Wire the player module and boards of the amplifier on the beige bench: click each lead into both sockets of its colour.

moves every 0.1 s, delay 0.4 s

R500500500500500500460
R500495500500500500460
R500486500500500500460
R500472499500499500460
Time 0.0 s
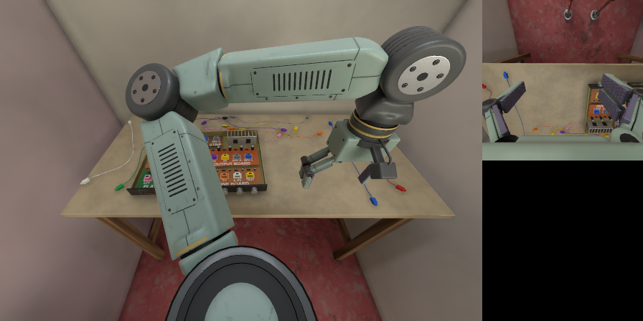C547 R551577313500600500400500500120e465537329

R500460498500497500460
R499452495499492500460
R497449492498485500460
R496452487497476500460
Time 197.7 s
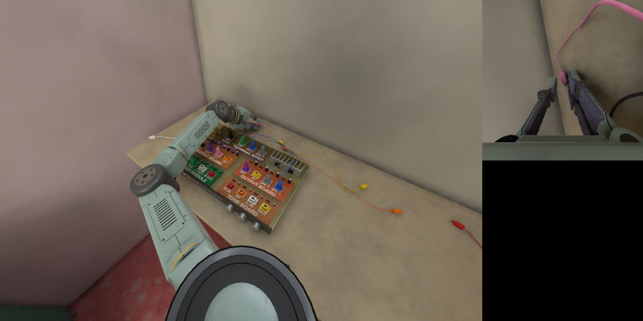C547 R518625432568557546453582468019e442594320

R506496501499496516500
R508494502499495522500
R508493503498493527500
R509493503498492529500
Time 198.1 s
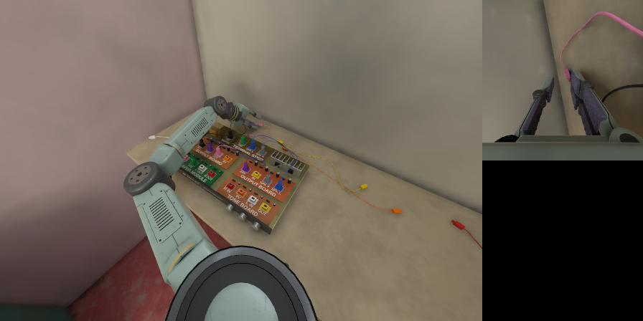C547 R516620431566560546450580467030e440590320

R509493503498492530500
R509493504498492530500
R509495504498493527500
R508496503499494523500
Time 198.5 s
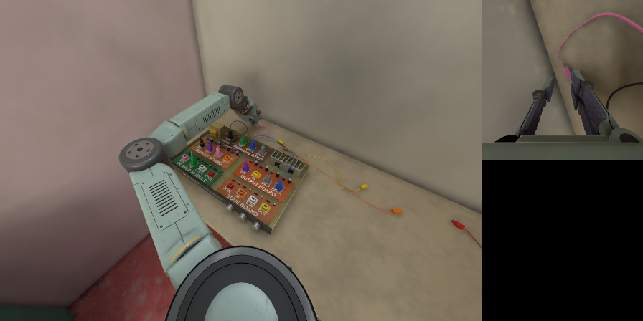C547 R519618432542577549432562461030e445572326

R505497502499495516500
R503498501499497510500
hold
hold
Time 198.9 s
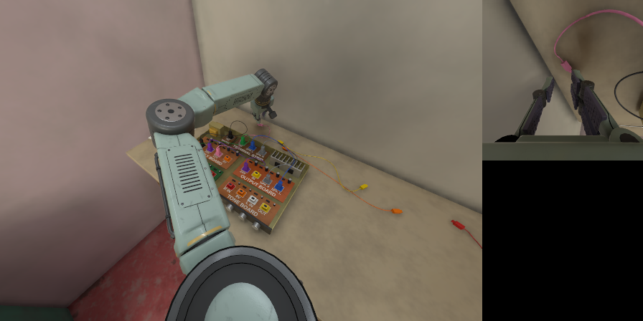C547 R523615433501587549417529452030e464554334

hold
hold
hold
hold
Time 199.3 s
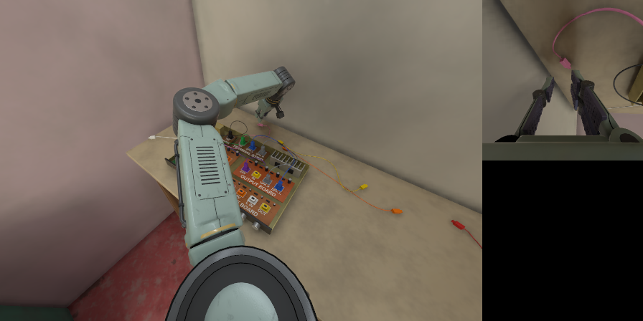C547 R524614434484586548416514447030e474551337

hold
R501501500
hold
hold
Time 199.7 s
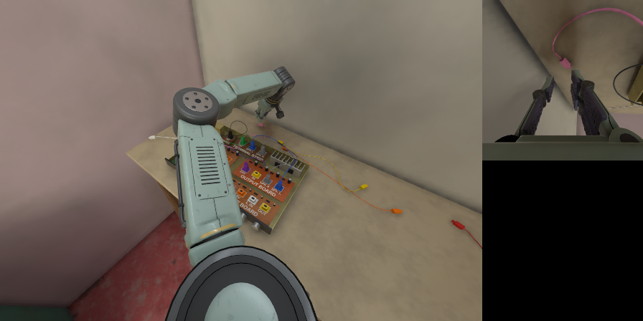C547 R524614434485587548416514447030e474551337

hold
R500502500500496502500
R501504500500492505500
R503508500499487508500
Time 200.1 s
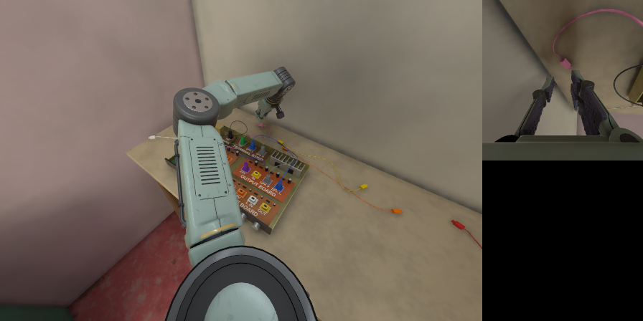C547 R525615434485587548416514448030e474551337

R503511501498484509500
R503513501498484508500
R502514501499486508500
R501513500500492505500
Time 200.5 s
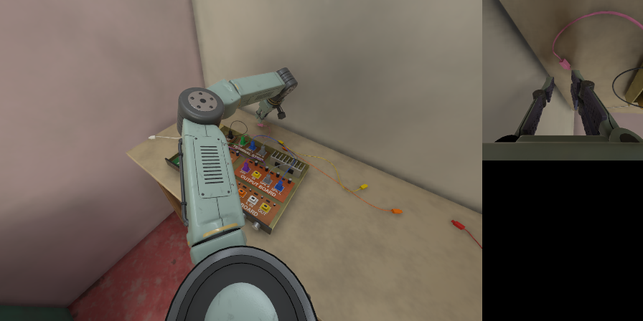C547 R525616434479586547419512443030e478551338

R501512500500497502500
R499508500
R500506500500500500491
R499503499500501500500
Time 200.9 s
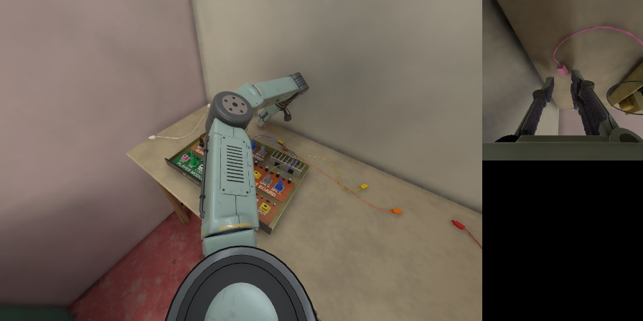C547 R526621434460583538433501426030e493556342

R498501497
R496500495500502500500
R495501494500502500500
R495501496500502500500
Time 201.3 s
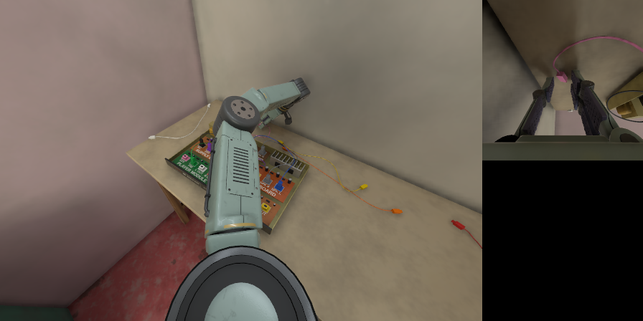C547 R526625434457583536435500424030e496559343

R497501497
hold
R499500499
hold
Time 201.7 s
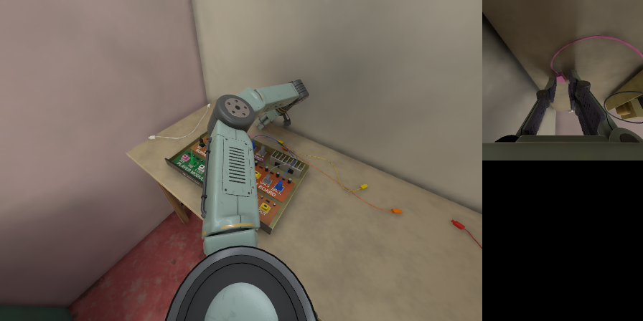C547 R524625432458583538433500426021e492557342

hold
R502499503500497500505
R503498506500493500500
R504499507500490500500
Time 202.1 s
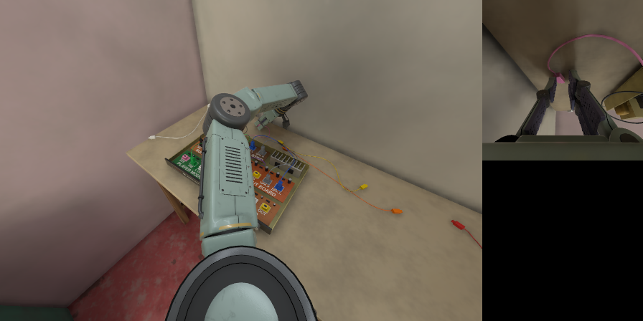C547 R524625431459583538432500427021e490557342

R503501506500489500500
R501502504500493500500
R497502503500497500494
R496501500500498500500
